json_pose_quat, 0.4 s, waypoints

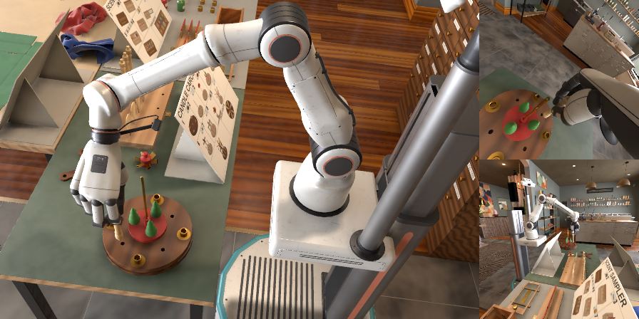R 578 184 167, -2 -2 -100, -1 100 -2, 0, tips 24 60 175, 31 83 176, 5 79 172, -14 57 93, -31 56 85. Base. Camera 286 770 1059, 1 -68 -74, -99 -10 9
{"arm": {"position": [0.578, 0.184, 0.167], "rotation": [0.009, 0.005, -1.000, 0.010], "gripper": 0.000, "thumb": [0.024, 0.060, 0.175], "index": [0.031, 0.083, 0.176], "middle": [0.005, 0.079, 0.172], "ring": [-0.014, 0.057, 0.093], "little": [-0.031, 0.056, 0.085]}, "base": [0.000, 0.000, 0.000]}

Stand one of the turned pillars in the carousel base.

{"arm": {"position": [0.572, 0.185, 0.160], "rotation": [0.015, 0.005, -1.000, 0.005], "thumb": [0.024, 0.069, 0.171], "index": [0.030, 0.078, 0.174], "middle": [0.006, 0.075, 0.171], "little": [-0.030, 0.055, 0.084]}}
